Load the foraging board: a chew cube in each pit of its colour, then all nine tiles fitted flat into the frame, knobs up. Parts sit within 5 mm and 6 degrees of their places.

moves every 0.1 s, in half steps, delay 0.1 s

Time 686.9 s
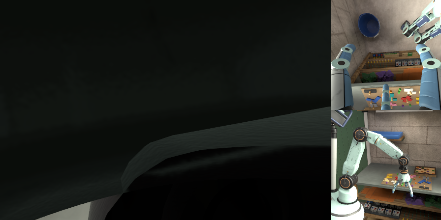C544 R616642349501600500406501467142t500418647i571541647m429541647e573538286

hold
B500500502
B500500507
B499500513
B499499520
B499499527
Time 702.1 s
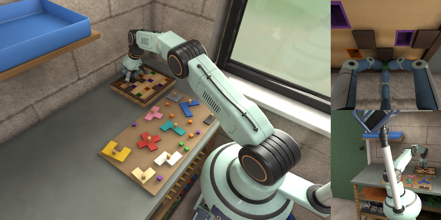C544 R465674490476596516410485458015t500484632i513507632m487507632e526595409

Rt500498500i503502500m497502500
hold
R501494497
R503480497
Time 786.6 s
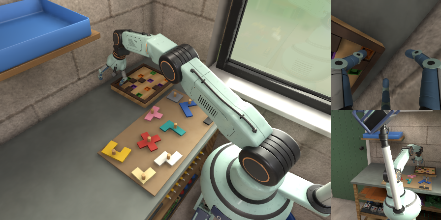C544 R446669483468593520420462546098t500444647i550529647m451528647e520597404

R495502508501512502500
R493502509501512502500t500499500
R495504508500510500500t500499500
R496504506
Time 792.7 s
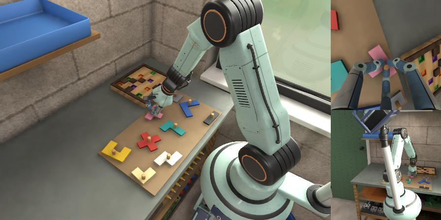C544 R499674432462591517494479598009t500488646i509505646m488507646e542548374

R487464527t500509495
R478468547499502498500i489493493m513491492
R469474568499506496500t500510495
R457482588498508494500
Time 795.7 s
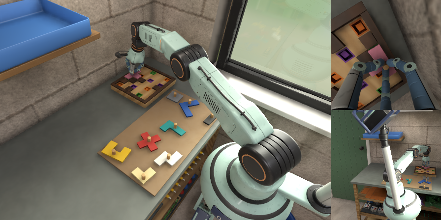C544 R469668497479596518511484598009t500488646i509505645m488507646e529601413

R500506500
R500508500
R499508498
R499506498t499511495i490495495m513489491
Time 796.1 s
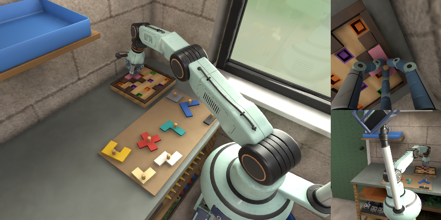C544 R469670498479596518511484598009t500488646i509505645m488507646e529601413

R499504498
R499504498
hold
hold
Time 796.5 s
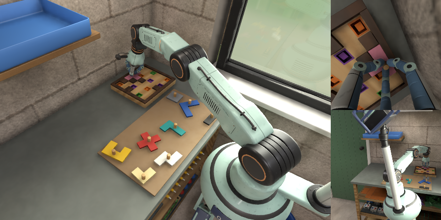C544 R469671497479596518511484598009t500488646i509506646m488507646e528601413

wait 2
Rt499508496i493496496m511492494
Rt500503499i498499499m504497498
Rt500499500i501501500m499500500
Rt500497500i503502500m497501500
Rt500496500i503502500m497502500
Rt500497500
Rm498501500
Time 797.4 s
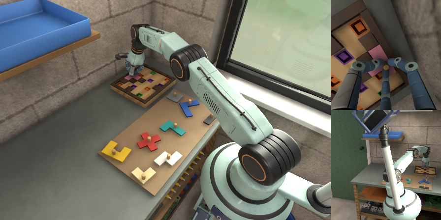C544 R469671497479596518511484598015t500485646i512507646m485508646e528601413

Rt500498500
R500498500t500498501
R500488500t500497501
R502474499t500494501i505503500m496502500
R510466494i506503500m497502500
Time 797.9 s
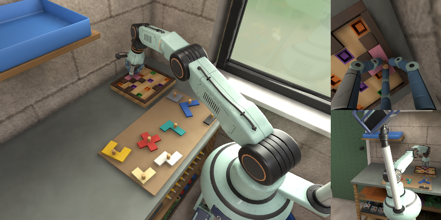C544 R469669497479596518511484598019t500482646i513508646m484509646e528601413

R524468484499500498500
R544476470500500494500
R566484455500502489500
R586490441499502486500
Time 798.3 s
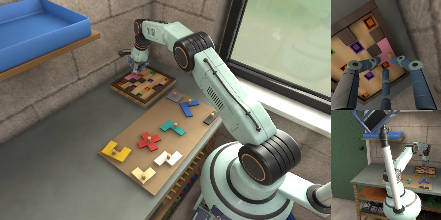C544 R477663492482597518511484598028t500478647i519511646m481511646e530588409

R600494431500502483500
R605496427498504479500
R604496425498504477500
R605500427499504475500
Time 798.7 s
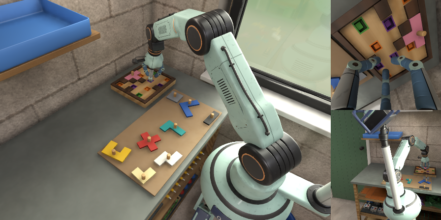C544 R498662477495598519511482598028t500478647i519511646m481511646e536566397

R607502428498504473500
R607502426498506473500
R605502427500506472500
R605504427500504472500
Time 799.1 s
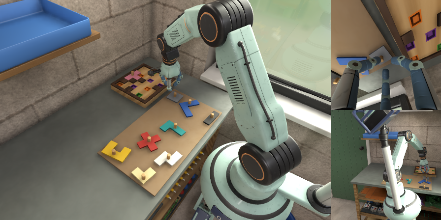C544 R524662459515597518511480597029t500478647i519511646m481511646e543551382

R605506427498504473500
R607508428499506475500
R605508429499506477500
R599508434499504481500
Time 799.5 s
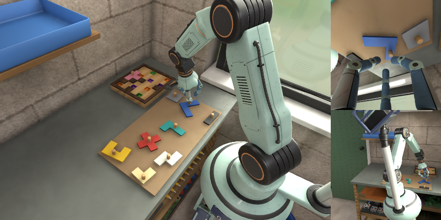C544 R545664445531594518510478597029t500478647i519511646m481511646e547546376

R588510440501502485500
R573514450499502487500
R556514463499502492500
R534516478
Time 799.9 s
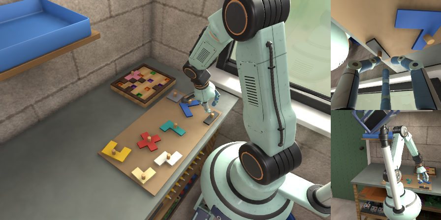C544 R563666432540590517509478597029t500478647i519511646m481511646e551542370

R516518487
R507514495
hold
hold
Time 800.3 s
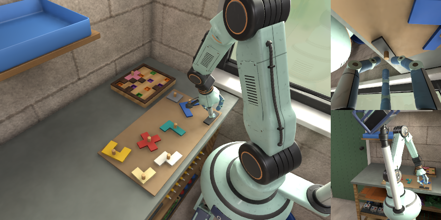C544 R566669430540590517509478597029t500478647i519511646m481511646e552542371

hold
hold
R501512502t500504500i497498501m503498501
R501524504t500505498i495497498m505498498
R501530504t500503500i497498500m503499500
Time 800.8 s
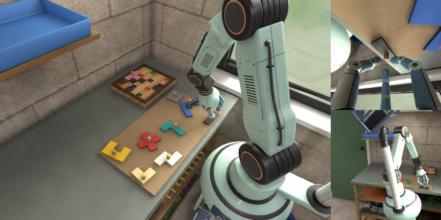C544 R567671430541590517509478597026t500480647i518510647m482510647e552542372

R501528502502500499500t500504499i495497498m506497498
R499516498t500503501i498499501m502499501
R499506498t500504501i497499501m503498501
Rt500503501i498499501m502499501
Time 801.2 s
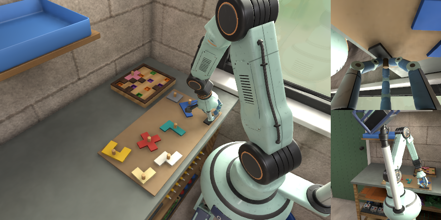C544 R567675430541590517510477597016t500484646i514508646m486508646e550545376

Rt500504500i496498500m504498500
Rt500499500i500499500m505497500
Rt500505498i494496497m506496497
Rt500511495i487492492m513492492
Rt500517491i480488487m519489486
hold
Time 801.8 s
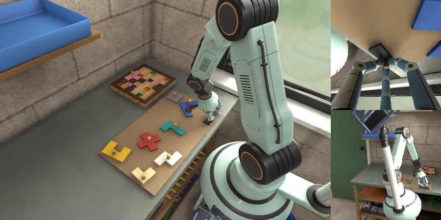C544 R567676430541590517510477597011t500487646i512507646m489507647e550545376

R500498500
R500486500t500514492
R496472501i481488487m517489488
R489466511
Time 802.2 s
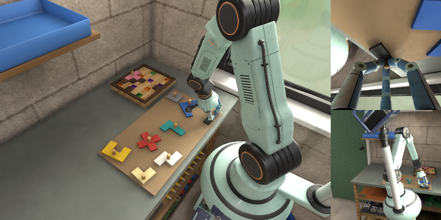C544 R567674430541590517510477597009t500488646i512507646m490506645e550544375

R478468521500496500500
R460476541498484501500
R442480561499472503500
R430482574499462503500
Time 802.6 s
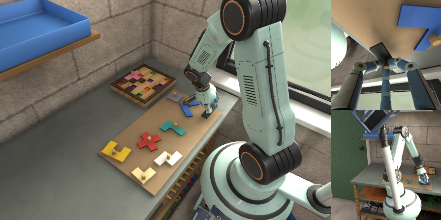C544 R562668435540590519505477597009t500488646i511507646m490506645e551543372

R425482578497456503500
R423486579497452503500
R430492574497450503500m516491490
R433496571498450505500
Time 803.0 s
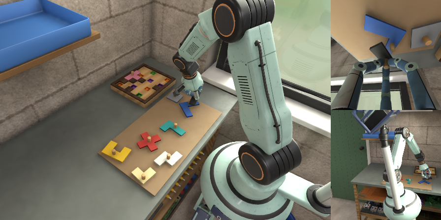C544 R546664452530591528474479594009t500488646i511507646m490506645e547546376

R435496570498450505500
R438498567497450503500
R438498567497448503500i482487488
R438498567496448501500
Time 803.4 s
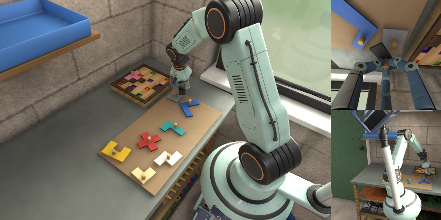C544 R529663469515593535438481576009t500488646i511507646m490506645e544552385

R436498568496450501500
R435498570496450501500
R434498573496450501500
R429500577496450501500
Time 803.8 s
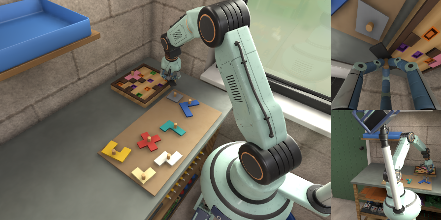C544 R517662483503594534417483553009t500488646i512507646m490506645e542559392

R427500578498450501500
R425502578498454501500
R430504574498462501500
R441508564498474501500
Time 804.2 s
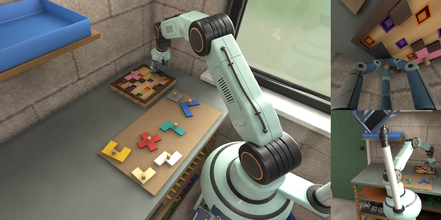C544 R501662500492595531403485520009t500488646i512507646m490506645e539574406

R455510550500484500500
R471512531t501515492i482486487
R483512517501498502500
R493510509
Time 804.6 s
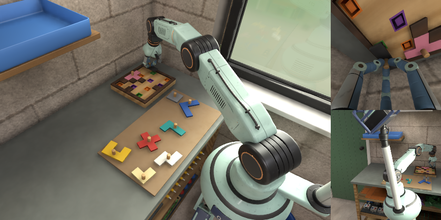C544 R491664511488595528401486507009t500488646i512507646m490506645e537594416

R499508503
R500504500
R500502500
hold
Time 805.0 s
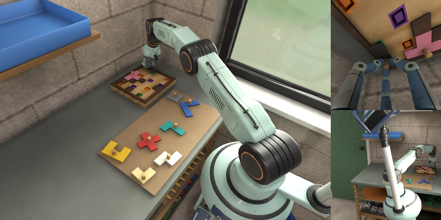C544 R490666512487595528401485507009t500488646i512507646m490506645e536597417

R500502500
hold
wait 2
R500502500
R502506499498500501500t501515491m515490490
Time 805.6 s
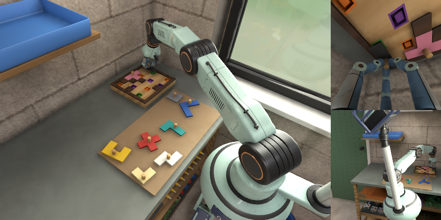C544 R490666512487595528401485507009t500488646i512507646m490506645e536598417

R502510499
R502512499498500501500
R500512500
R501510502
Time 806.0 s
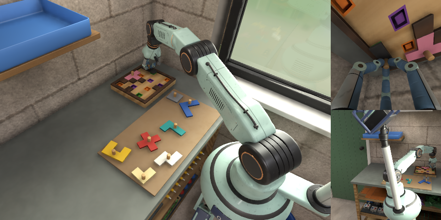C544 R490669511487595527401484507009t500488646i512507646m490506645e537598417

R499508503
R499506503t501515492i482486487
Rt501516492m514491491
R500502500t501516492
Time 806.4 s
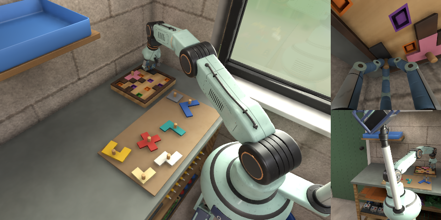C544 R490670512487595527401484507009t500488646i512506646m490506645e536600418

Rt501516491
Rt501516491
Rt501516491
Rt501511494i487490491m510494494
Rt500503499i496497498m503498499
Rt500499500i501501500m499501500
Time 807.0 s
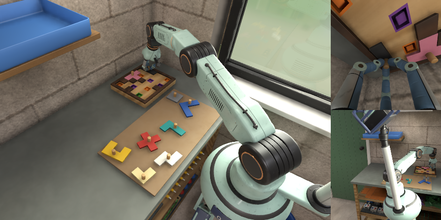C544 R490670512487595527401484507009t500488646i512507646m490506645e536600418

Rt500497500i503502500m497502500
Rt500497500i503502500
Rm498501500
Rt500498500i501500500m498501500
